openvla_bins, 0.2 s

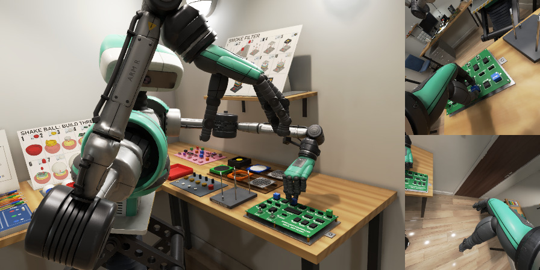R 63 -7 481, 9 97 21, 99 -10 4, 96, tips 15 -12 123, 21 106 124, 4 106 125, -13 107 122, -28 104 102. L 295 206 995, 4 98 17, 77 -14 62, 4, tips 15 -33 124, 16 -60 125, 7 -44 66, -10 -41 60, -21 -40 54. Base. Camera 486, -9 -97 -21

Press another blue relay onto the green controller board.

128 128 128 128 128 128 255 128 128 128 128 128 128 128 128 128 128 128 128 128 128 128 128 128 128 128 128 128 0 128 126 127 128 131 127 128 128 128 128 128 128 128 128 128 128 128 128
